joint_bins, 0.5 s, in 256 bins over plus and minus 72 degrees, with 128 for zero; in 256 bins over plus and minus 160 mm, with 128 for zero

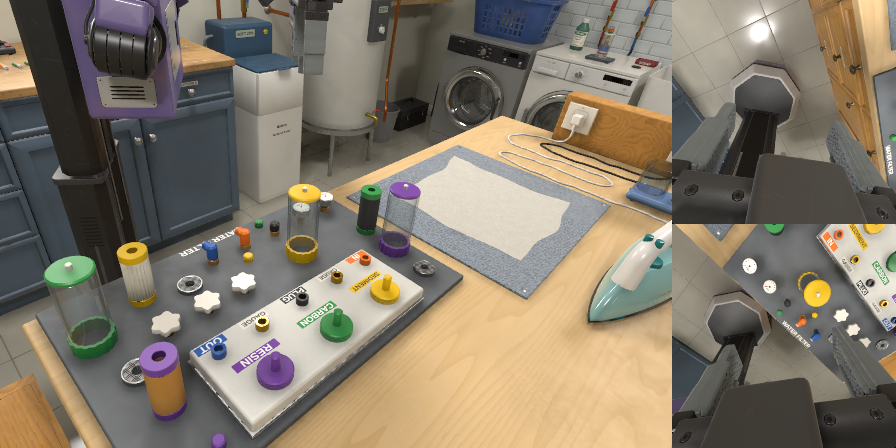R joints 170 -16 -47 105 48 -97 -20, 367 -432 345, 0 0 -100, 0 -100 0, 94. L joints 126 5 77 87 95 101 -136, 417 -74 247, 0 0 -100, 0 -100 0, 94. Torso joints 751. Base. Camera 244 -1114 509, 23 79 -56, 97 -22 8

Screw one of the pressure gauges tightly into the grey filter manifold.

127 128 135 140 123 146 101 146 128 128 128 128 128 128 128 255 128 128 128 128
